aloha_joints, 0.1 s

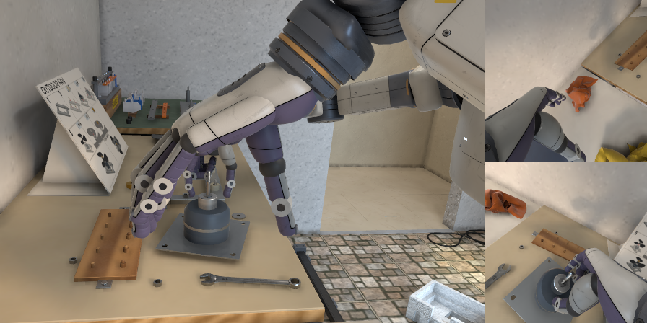R joints 64 44 -65 108 51 -70 59, 581 -119 106, -3 22 -98, 99 11 -1, 35, tips 15 12 124, 15 81 125, 6 44 74, -10 41 66, -21 39 60. L joints 72 64 -47 112 68 -88 38, 544 315 258, 0 0 -100, -100 4 0, 96, tips 15 12 123, 21 -106 124, 4 -106 125, -13 -107 122, -28 -104 102. Torso joints 664. Base. Camera 534 639 414, -2 -95 -31, -100 0 6
[1.251, 1.120, -0.827, 1.960, 1.188, -1.543, 0.656, 1.00, 0.015, 0.012, 0.123, 0.021, -0.106, 0.124, 0.004, -0.106, 0.125, -0.013, -0.107, 0.122, -0.028, -0.104, 0.102, 1.111, 0.763, -1.137, 1.893, 0.883, -1.227, 1.029, 0.37, 0.015, 0.012, 0.124, 0.015, 0.081, 0.125, 0.006, 0.044, 0.074, -0.010, 0.041, 0.066, -0.021, 0.039, 0.060, 0.664, 0.000, 0.000, 0.000]

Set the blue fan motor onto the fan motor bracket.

[1.251, 1.120, -0.827, 1.961, 1.188, -1.543, 0.656, 1.00, 0.015, 0.012, 0.123, 0.021, -0.106, 0.124, 0.004, -0.106, 0.125, -0.013, -0.107, 0.122, -0.028, -0.104, 0.102, 1.079, 0.763, -1.147, 1.885, 0.851, -1.196, 1.031, 0.36, 0.015, 0.012, 0.124, 0.015, 0.081, 0.125, 0.006, 0.044, 0.074, -0.010, 0.041, 0.066, -0.021, 0.039, 0.060, 0.664, 0.000, 0.000, 0.000]
